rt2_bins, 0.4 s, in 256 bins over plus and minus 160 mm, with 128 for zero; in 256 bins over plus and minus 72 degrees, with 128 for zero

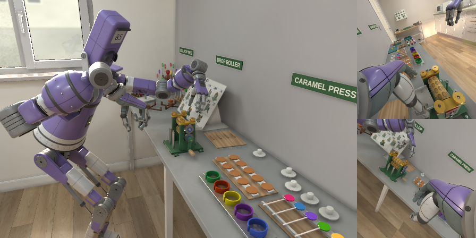R 417 -353 253, 0 0 -100, 77 64 0, 28, tips 15 25 124, 24 69 125, 6 68 125, -10 40 66. L 584 66 206, -24 -13 -96, -51 86 1, 96, tips 15 9 124, 24 -103 125, 7 -102 125, -10 -40 66. Base. Camera 706 -1145 592, -15 92 -35, 99 17 1

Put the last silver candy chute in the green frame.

0 128 128 128 128 128 128 179 128 128 128 128 128 128 128 128 128 128 128 128 105 188 94 143 105 126 0 128 128 128 128 128 128 128 128 128 128 128 128 128 128 128
